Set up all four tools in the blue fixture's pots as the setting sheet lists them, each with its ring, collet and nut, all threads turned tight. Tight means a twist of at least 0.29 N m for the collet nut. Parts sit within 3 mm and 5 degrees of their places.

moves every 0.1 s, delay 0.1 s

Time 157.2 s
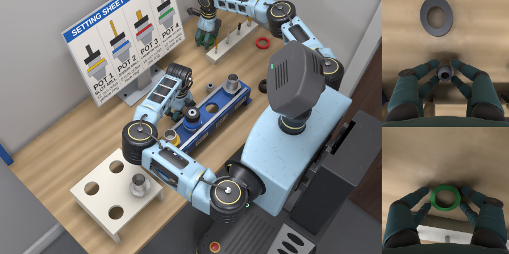C559 R515824546500600500547500588059t518462631i519537631m481538631r481462631e573750498 L490819452501600500569500572016t519515631i519483631m481483631r481516631e466745382

L500499498500499500500t500496498r500494497
Lt500497499m500504499r500495499
Lm500503499
L500499499501499500500
Lr500497499
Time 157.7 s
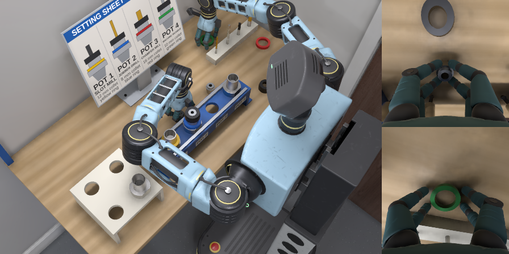C559 R515824546500600500547500588059t518462630i519537631m481538631r481462631e573750498 L490819452501600500568500573009t519512630i519487630m481487630r481512630e466745382

Rt500500501m500501501 L500498499500499500500
L500490499500500500500
L501479499500502500500
L500463498
L500449497
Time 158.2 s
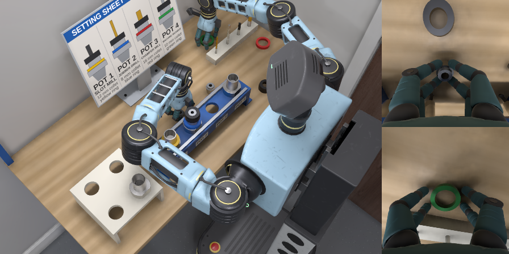C559 R515823546500600500547500588059t518462631i519537631m481538631r481462631e573750498 L490817452501600500568499574009t519512630i519487630m481487630r481512630e466744381

Rm500501500 L499438494t500498499i500504499m500504499r500496498
L499433492t500497499i500505499m500505499
L498431488m500506498r500495498
L498432483t500497499i500505498m500505498
L497435475
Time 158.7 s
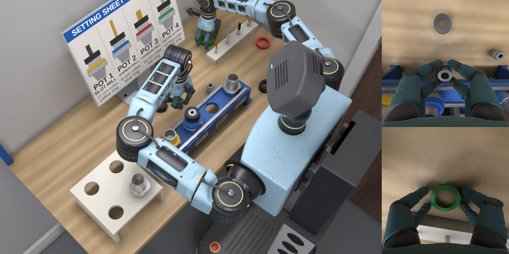C559 R515823546500600500547500588059t518462631i519537631m481538631r481462631e573750498 L489794450500600501569499573008t519512630i519487630m481488630r481511630e464733378

Rt500500499 L495440467
L493451456
L492464447e485483455
L490479439
L490491435
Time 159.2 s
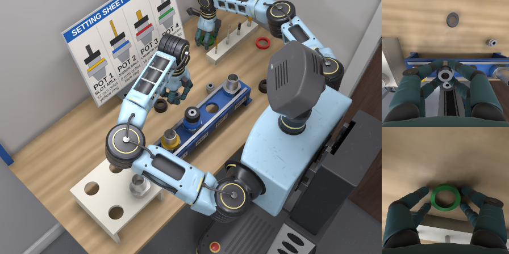C559 R515824546500600500547500588059t518462630i519537631m481538631r481462631e573750498 L487772437500600501569499573007t519511630i519488630m481488630r481511630e460724365

L491500438
L492505446
Rm500501499 L495508460
L497509474
L499507486
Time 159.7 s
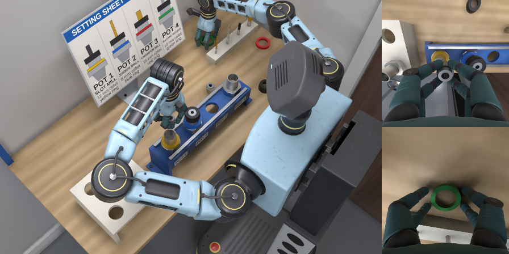C559 R515824546500600500547500588059t518462630i519537631m481539631r481462631e573750498 L484771415500600501569499573007t519511630i519488630m481488630r481511630e455725344

Rm500499500
L500501497
hold
Rt500500501i500501501
hold
hold
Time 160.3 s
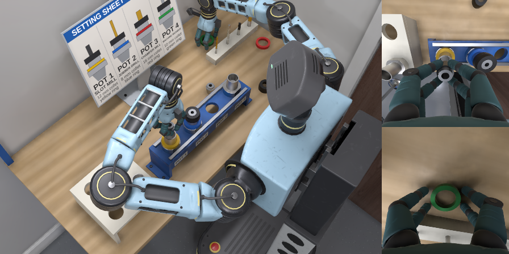C559 R515824546500600500547500588059t518462631i519537631m481538631r481462631e573750498 L483772411501600500569499573007t519511630i519488630m481488630r481511630e454726341

Rt500505500i500495500m500495500r500505500 L501507500
L501514500500500501500
R500500499500499500500t500505500m500495500r500505500 L501519500
Rt500505500i500495500m500495500r500505500 L500519499
Rt500505500i500495500m500495500r500505500 L500515499
R501500499500499500500t500505500i500495500m500495500r500505500 L500511499
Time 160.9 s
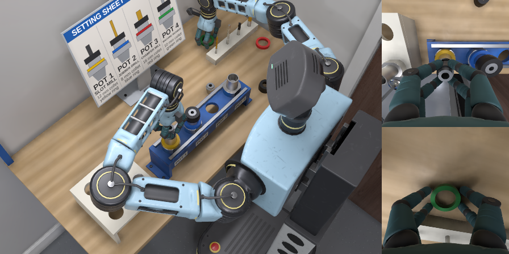C559 R515823546500600500547500588050t518467631i519534631m481533631r481467631e573750498 L483778412500600500569500573007t519511630i519488630m481488630r481511630e454728341

Rt500505500i500495500m500495500r500505500 L501506499
R502500499500499500500t500501500i500495500m500501500r500501500 L501503499
R501500499500499500500t500503499i500495499m500496499r500504499
R501499499t500507498i500489498m500489498r500511498
R501492498500501500500t500512497i500483496m500482496r500517496
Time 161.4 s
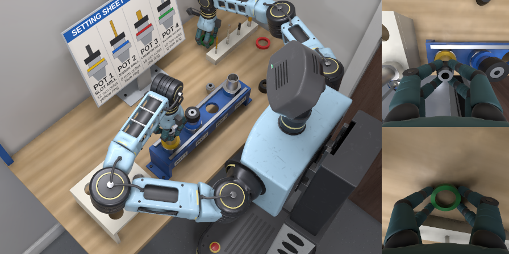C559 R515823546500600500546500589044t518470631i519531631m481531631r481470631e573750498 L483781412500600500569500573007t519511630i519488630m481488630r481511630e453729341

R501481498500502500500i500483496r500517496
R501464497
R501449495t500509498
R501438490500501500500
R501433485
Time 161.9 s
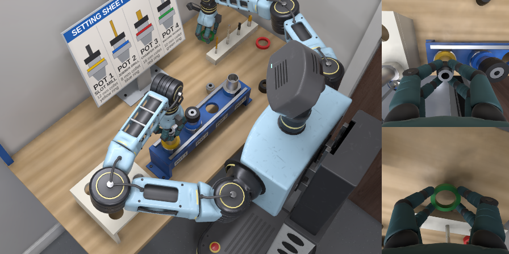C559 R515815546500600500547500588040t519473630i519529631m481528631r481472631e576745499 L483781412500600500569500573007t519511630i519488630m481488630r481511630e453729341

R501435475e517471503
R502440465
R503451452
R505462442
R509470435
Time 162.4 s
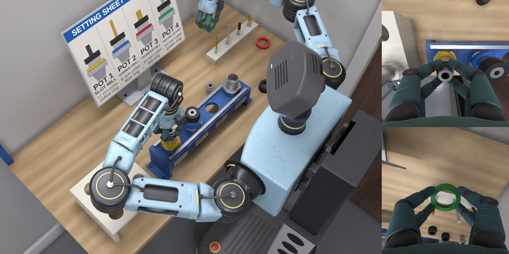C559 R515790536499600501548500588039t519474630i519529631m481527631r481472631e585735501 L483781412500600500569500573007t519511630i519488630m481488630r481511630e453729341

R512475433
R515478432
R518479432i500483495r500517495e522491498
R520480432
R521481432
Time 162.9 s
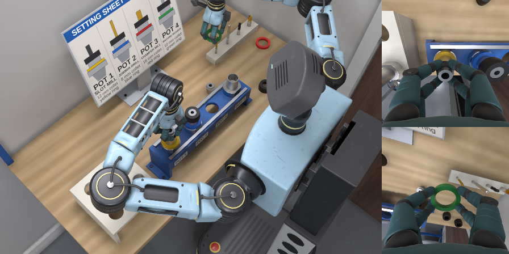C559 R520780510499600501548499588038t519475630i519529631m481526630r481472631e596731501 L483781412500600500569500573007t519511630i519488630m481488630r481511630e453729341

R522483432t499507499i500484496r500516496
R523485433
R523488433
R523493435
R520503443
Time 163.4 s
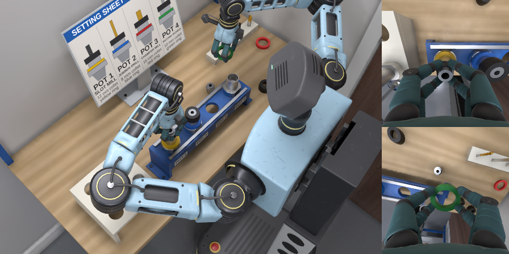C559 R528773483499600501548499588038t519475630i519529631m481525630r481472631e603729500 L483781412500600500569500573007t519511630i519488630m481488630r481511630e453730341

R516511455
R511515470
R506514482
R503509491i501484496m501489497
hold
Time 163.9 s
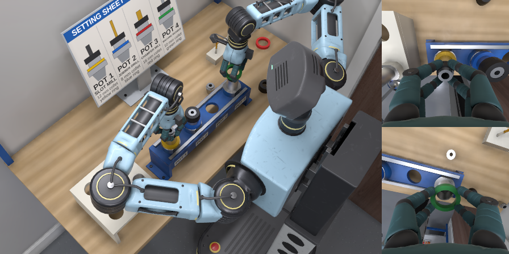C559 R534777467500600501548499588037t518475630i519529631m481524630r481472631e602729500 L483781412500600500569500573007t519511630i519488630m481488630r481511630e453730341

hold
R501500499
R501500499
hold
hold
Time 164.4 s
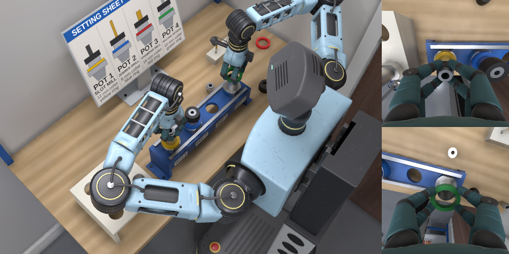C559 R534778466500600500548500588037t518476630i519529631m481524630r481472631e602729500 L483781412500600500569500573007t519511630i519488630m481488630r481511630e453730341

hold
hold
R501500500
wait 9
R500501500
R500504500
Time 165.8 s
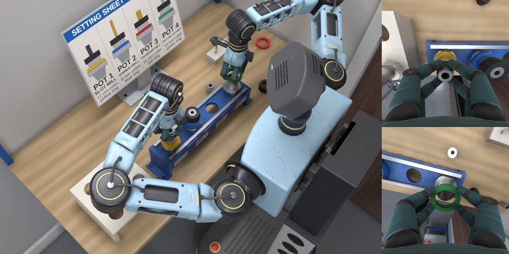C559 R534778466500600500548500588037t518476630i519529631m481524630r481472631e603730500 L483781412500600500569500573007t519511630i519488630m481488630r481511630e453730341

R500506500
R500507500
R501507499e500499500
R501507499
R501507499
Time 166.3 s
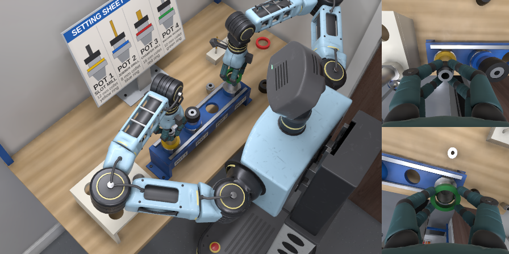C559 R534781466500600500548500588037t518476630i519529631m481524630r481472631e602730500 L483781412500600500569500573007t519511630i519488630m481488630r481511630e453730341

R500506499
R501507499
R501507499
R501507499t500505498i501484496r501517495
R501507499
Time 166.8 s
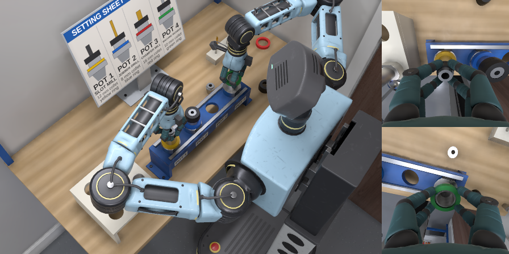C559 R534784466500600500548500588037t518476630i519529631m481524630r481472631e603731500 L483781412500600500569500573007t519511630i519488630m481488630r481511630e453729341

R500506499
R500507499
R500507499
R501507499
R501507499
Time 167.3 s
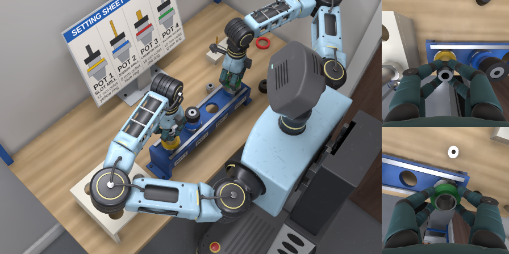C559 R534787466500600500548500588038t519475630i519529631m481525630r481472631e602732501 L483781412500600500569500573007t519511630i519488630m481488630r481511630e453729341

R501507499
R501507499
R501507499
R500506499
R500506499
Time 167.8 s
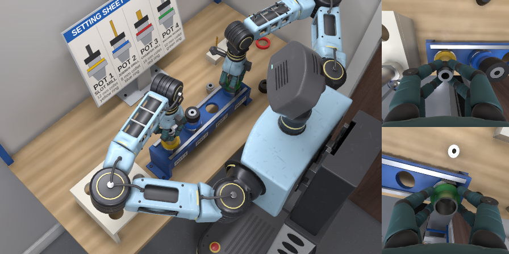C559 R534790466500600500548500588039t519473630i519529631m481526630r481472631e602733501 L483781412500600500569500573007t519511630i519488630m481488630r481511630e453729341

R500507500
R501507499
hold
hold
hold
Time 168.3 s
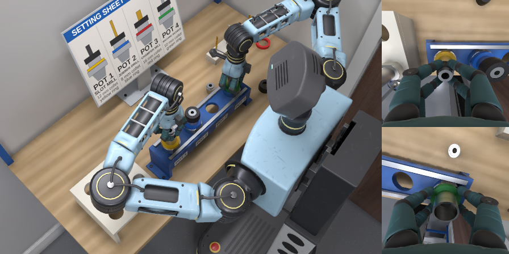C559 R534792466500600500548500588040t519473630i519529631m481528631r481472631e602734501 L483781412500600500569500573007t519511630i519488630m481488630r481511630e453729341

Rt499506499i501487497m501488497r501513496
R500497500t500502500i500495499m500495499r500505499 Lt500503500i500499500m500499500r500501500
R500489500t500499500i500501500m500501500r500499500 Lt500513501i500488501m500488501r500512501
R500479500t500497500i500503500m500503500r500497500 L500499499500499500500t500520501i500480501m500480501r500521501
R499466500500501500500t500496500i500505500m500504500r500495500 L500498499500500500500t500519501i500480501m500480501r500521501
R497458502500502500500t500492500i500508500m500508500r500492500 L500496499t500511500i500487500m500487500r500513500
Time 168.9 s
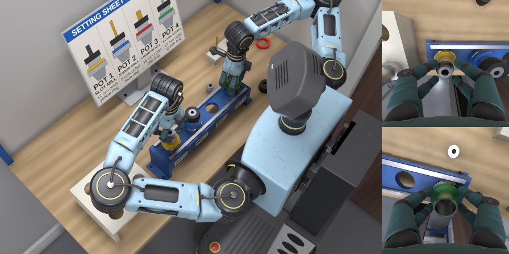C559 R534788467500600500548500588045t519470630i519531631m481530631r481470631e602733501 L483781412500600500568500573035t519527631i519475631m481475631r481524631e453729341

R491460509500503500500i500506500 L501488499500500500500i500494500
R483469516500505500500r500496500e489487499 L501479501500498500500m500498500
R475484524500506499500m500502500e483490500 L499471509500495500500
R469499530500506499500e479495501 L496469519500491500500
R469518530500506500500 L493480533500488500500
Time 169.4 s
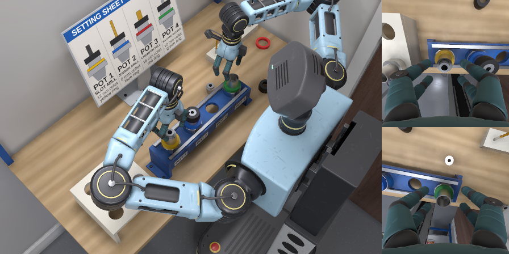C559 R528776472500600500553500585058t519463630i519537631m481537631r481463631e600728500 L483774413500600500566500575051t519534631i519467631m481467631r481533631e454727342

R473535527500507501500 L491494546500486500500
R480550520501508501500 L489510555500484500500e509499547
R486558514501508501500 L489522560500482501500e512503551
R492558508501507501500 L488531562501481501500
R496553504501506501500 L488536561501481501500
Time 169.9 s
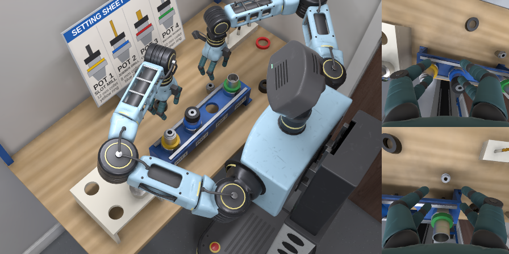C559 R518792481501600499561500579058t519463630i519537631m481537631r481463631e593732501 L479774433501600498549501587051t519534631i519466631m481466631r481534631e457725358

R499541501501505501500 L488541559502481501500
R501529500 L489545556502481501500
R501517499 L490550552502481501500
R501508498500501501500 L491554546502482502500
L493554536502483502500
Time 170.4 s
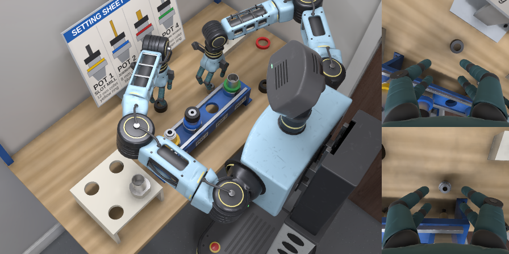C559 R518806483500600500565500576058t519463630i519537631m481537631r481463631e591738502 L474792456501600498525502597051t519534631i519466631m481467631r481534631e465732379

L494551526502485502500
L496541515502489501500
L498530507502492501500
L500518502
L500509499501498501500
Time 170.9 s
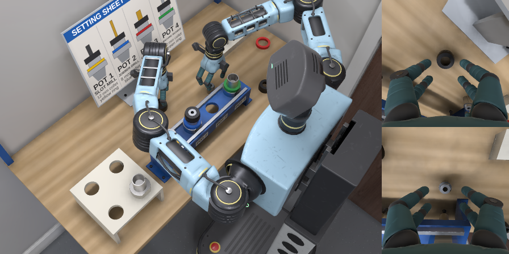C559 R518806482500600500566500576058t519463630i519537631m481537631r481463631e591738502 L472809465501600499507501600051t519534631i519466631m481467631r481534631e473742389

L500503499
hold
hold
hold
R499509500t499506500i500494500m500494500r500506500e496500500 L500509498
R498518500t499512500i500488500m500488500r500512500 L499519498
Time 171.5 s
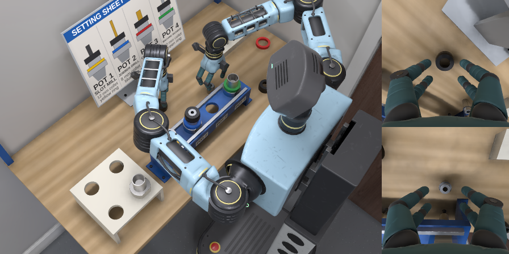C559 R518806482500600500566500576058t519463630i519537631m481537631r481463631e591738502 L472810465500600500506500600051t519534631i519466631m481467631r481534631e473743390

R498527500501500500500t500512500i500488500m500488500r500512500 L499527498501499499500
R498529500t500502500i500497500m500497500r500503500 L499529498
R499525499t500505499i500491498m500491498r500509498 L500525498
R500519499t500501500i500498500m500498500r500502500 L500519498
R500511499500500500500t500506500i500492499m500492499r500508499 L500511498
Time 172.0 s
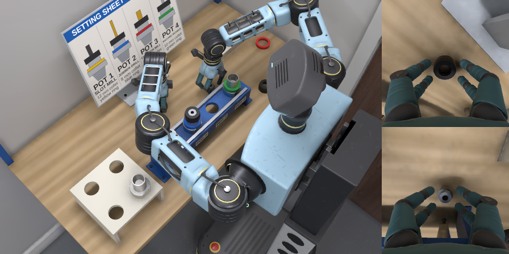C559 R517816483500600500566500576037t519473630i519526631m481526631r481474631e589741502 L472820465501600500506500600051t519534631i519466631m481467631r481534631e474748390

Rt500501501i500500501m500500501r500500501
Rt500503499i500495499m500495499r500505499
Rt500499501i500502501m500502501r500498501
hold
Rt500499501
Rt500511500i500489500m500490500r500510500
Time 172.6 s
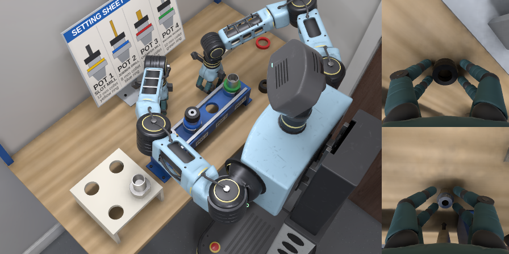C559 R517819483500600500566500576030t519476631i519523631m481522631r481478631e588742502 L471823465501600500506500600051t519534631i519466631m481467631r481534631e474749390

Rt500503499i500496499m500496499r500504499
Rt500505498i500491498m500492498r500509498
R500499499500499500500t500505500i500495500m500495500r500505500
Rt500503501i500497501m500497501r500503501
Rt500503501i500497501m500502501r500498501
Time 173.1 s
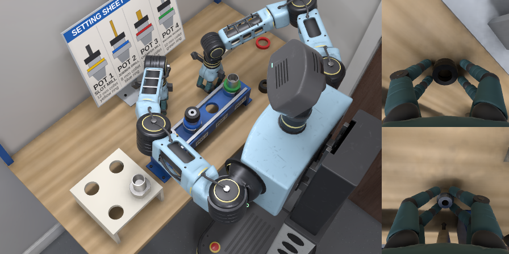C559 R517819483500600500565500576013t519485631i519514630m481515630r481486630e588742502 L471823465501600500506500600051t519534631i519466631m481467631r481534631e474749390

R501500498500499500500i500499500m500499500r500501500
Rt500504498i500494497m500493497r500507497
R501500498500499500500t500502498i500496498m500495498r500505498
R500499499501499500500t500503499i500495499m500495499r500505499
R500493499i500496499m500495499r500505499
R500484499500501500500
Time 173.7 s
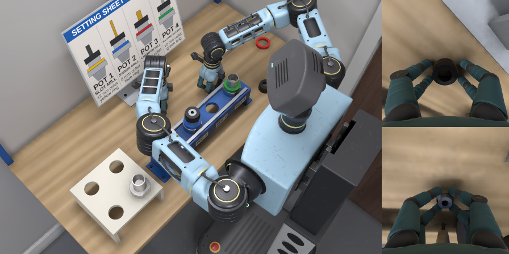C559 R517819483500600500564500577009t519487630i519511630m481513630r481487630e588742502 L471823465501600500506500600051t519534631i519466631m481467631r481534631e474749390

R500470498500501500500
R501455498500499500500e507482500
R502442497500497500500
R503435497500495500500t500503499i500496498m500495498r500506498
R504431495500495500500i500495498m500494498
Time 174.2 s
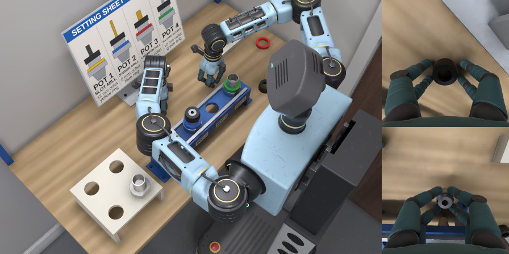C559 R517807483500600500564500577008t519487631i519511631m481513631r481487631e590737502 L471823465501600500506500600051t519534631i519466631m481467631r481534631e474750390

R506430493500494499500r500507498
R509431490500495499500i500495498
R513434486500494499500e506477496
R518444481500495499500e509480496
R524459475500495499500e512486497
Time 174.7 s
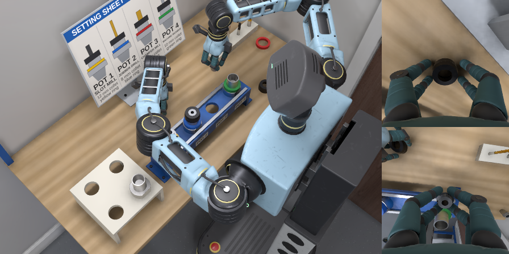C559 R520780480500600500558500582006t519488630i519511630m481512630r481488631e594729501 L471823465501600500506500600051t519534631i519466631m481467631r481534631e474750390

R529476470500496499500e515493498
R532491468500496499500e517498499
R529501471500497499500e516500499
R522508478500497499500
R513509486
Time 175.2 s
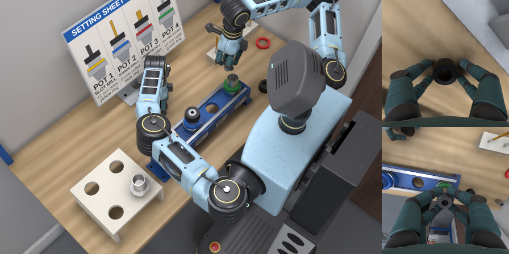C559 R531770470499600501553500585006t519488630i519511630m481512630r481488631e600726500 L471823465501600500506500600051t519534631i519466631m481467631r481534631e474750390

R506506492
hold
hold
hold
R501499498
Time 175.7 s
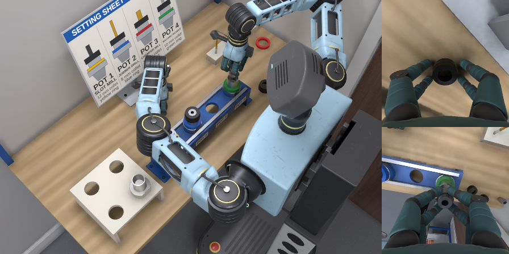C559 R534772467500600501551499586006t519488630i519511630m481512630r481488631e602726500 L471823465501600500506500600051t519534631i519466631m481467631r481534631e474750390

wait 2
R501507499499500500500
R501514498
R501519498
R501518498
R500515499
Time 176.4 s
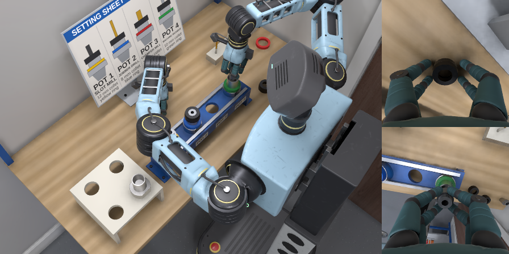C559 R534776466500600500551500586006t519488630i519511630m481512630r481488631e602728500 L471823465501600500506500600051t519534631i519466631m481467631r481534631e474750390

R500511499
hold
R500503498
hold
hold
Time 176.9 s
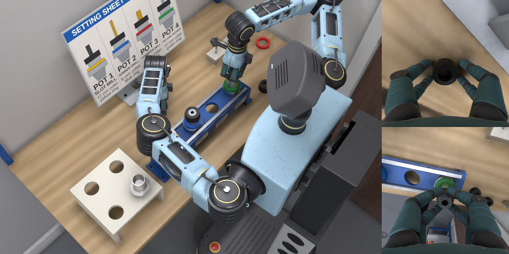C559 R534781467500600499551500586006t519488630i519511630m481512630r481488631e602730500 L471823465501600500506500600051t519534631i519466631m481467631r481534631e474750390

hold
Rr500506497 Lt500495500i500505500m500505500r500495500
Rt500497500i500502500m500501500r500499499
R501499499500499500500t500486501i500514501m500513501r500487500 L501500498500499500500t500495500i500505500m500505500r500495500
Rt500480501i500522501m500521501r500480501 Lt500495500i500505500m500505500r500495500
R501498499t499482500i500521500m500520500r500480500 Lt500495500i500505500m500505500r500495500
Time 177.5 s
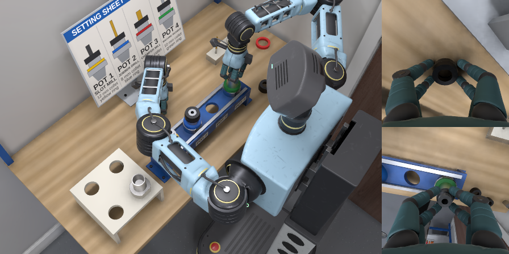C559 R534781466500600499551500586021t519480631i519518631m481518631r481482631e602730500 L471823465501600500505500600042t519529631i519471631m481471631r481529631e474750390

R500496499i500513500m500512500r500487500 L500499499500499501500t500495500i500505500m500505500r500495500
R500489499500499501500t500496500i500505500r500494500 L500499499t500495500i500505500m500505500r500495500
R501481499500495501500 L500499499500499500500t500499499i500502499m500502499r500498499
R507474502500485500500 L500499499500499500500t500496499i500508498m500509498r500492498
R516471506501474500500 L500498498500498500500t500492497i500514495m500515495r500486495
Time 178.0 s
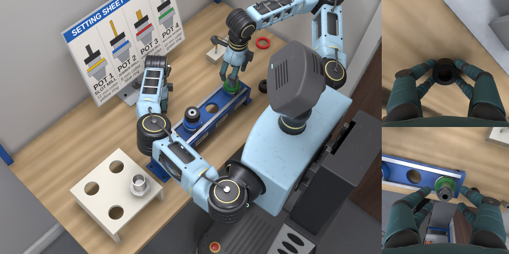C559 R534777467499600499548501588051t519466631i519534631m481533631r481466631e603729500 L471823465500600500504500600033t519524631i519474631m481475631r481525631e474750390

R528479513501463500500 L501491498500497500500t499489497i500517495m500518495r500482495
R540491519500456500500 L501480498500494500500m500516495r500483495
R549507524500450499500 L502464496500482500500
R554518527500446499500 L502450492500468500500
R555526527501443499500 L503440486500457500500
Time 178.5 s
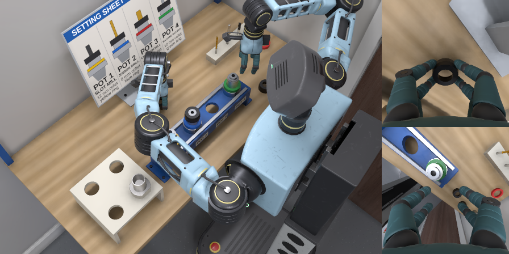C559 R547772474499600499496501600051t519466631i519534631m481533631r481466631e616733497 L472816465500600500492500600030t519523630i519477631m481477631r481523631e473747390

R555531527501442499500 L504436479500450500500
R554534526501441499500e558530456 L505437471500448500500
R553536527501441499500 L507440464500447500500
R552538525501441499500 L509444456500446499500
R551540524501441499500 L510449450499446499500e482467458
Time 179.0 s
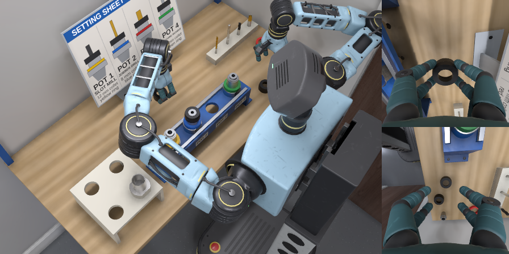C559 R569785485499600499425500566051t519466631i519534631m481533631r481466631e642745483 L474792456499600501431498572030t519523630i519477631m481477631r481523631e466734380

R550542523501442499500 L511455445499446499500e484469454
R547544522501443499500 L512460441499446499500e487471452
R540543518501448499500 L513465438499446499500e490473450
R531540514502455499500 L514469437499447498500e492478448
R521532509502466499500 L513474438499449498500
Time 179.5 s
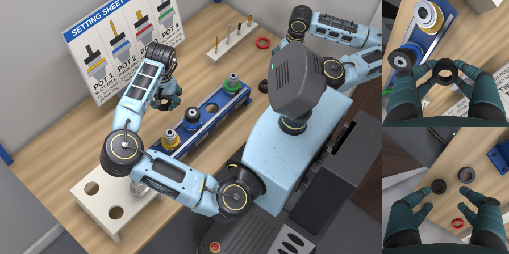C559 R587802495499600499400499494051t519466631i519534631m481533631r481466631e655750463 L478775434499600502400499506030t519523630i519477631m481477631r481523631e459721361

R512523504501476499500 L512481442499453498500
R506514501501486499500 L510494450498458499500
L508506460498464499500
L506518474498474499500
L504524485499484499500
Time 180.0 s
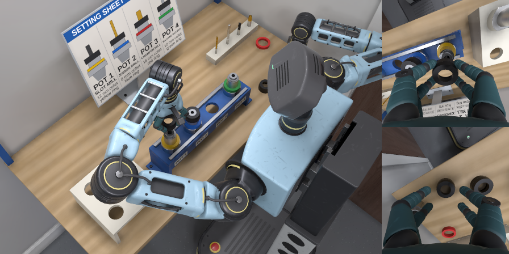C559 R591810497500600500405500467051t519466631i519534631m481533631r481466631e657749460 L483771414499600501414500448030t519523630i519477631m481477631r481523631e457716342

L502523493
L501518497
hold
hold
hold
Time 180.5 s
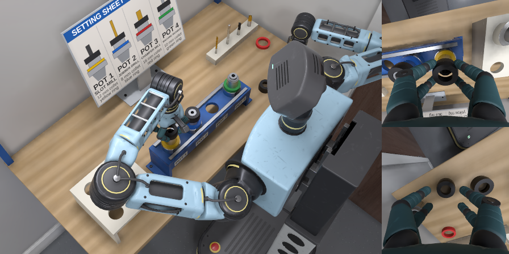C559 R591810497501600500405501467051t519466631i519534631m481533631r481466631e657749460 L483779411500600500420500440030t519523630i519477631m481477631r481523631e456719340

hold
L500500499
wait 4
L501499498
hold
L501501498
L501502499
L500505499
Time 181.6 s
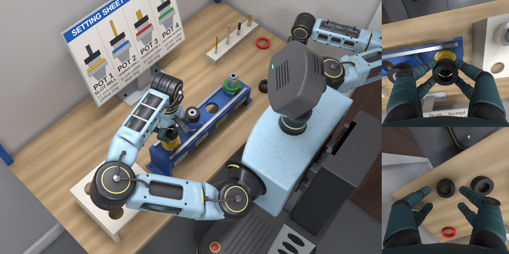C559 R591810497501600500405501467051t519466631i519534631m481533631r481466631e657749460 L483779411500600500420500440030t519523630i519477631m481477631r481523631e456719340

L500506499
L500505498
hold
hold
hold
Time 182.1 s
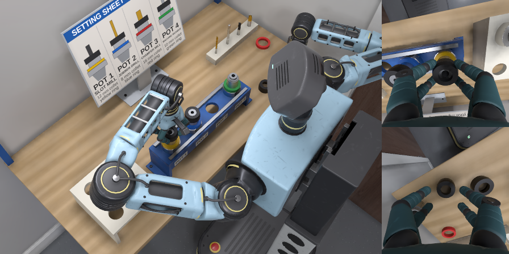C559 R591810497501600500405501467051t519466631i519534631m481533631r481466631e657749460 L483781411500600500420500440030t519523630i519477631m481477631r481523631e456720340

R500509498500500501500 L501501499
R500518498 L501502499500502500500
R500527497e499502502 L500501499500515500500
R500528498 L500500499500531500500
R501525498 L501499498500548500500
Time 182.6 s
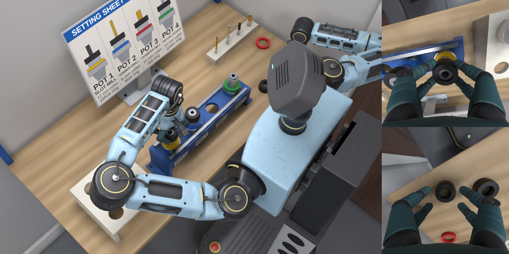C559 R591816496500600500405500467051t519466631i519534631m481533631r481466631e657749460 L483782411500600500415500447029t519523630i519477631m481477631r481523631e456721340

R501519498 L501499498500560500500e499504501
L501499498500566500500
L501499498500569500500
R501501499 L501499498500570500500
L501499498500571500500
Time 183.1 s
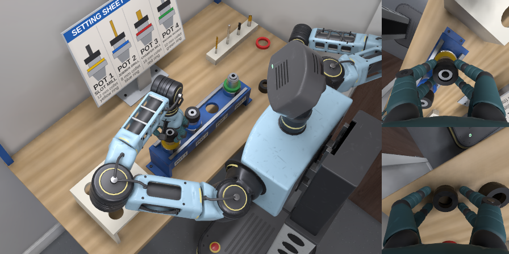C559 R591823496500600500405500467051t519466631i519534631m481533631r481466631e657749461 L483782411500600500404500527029t519523631i519477631m481477631r481524631e455723340

L501499498500571500500
L501499498500570500500e499506502
L501499498500570500500
L501499498500570500500
L501499498500571500500
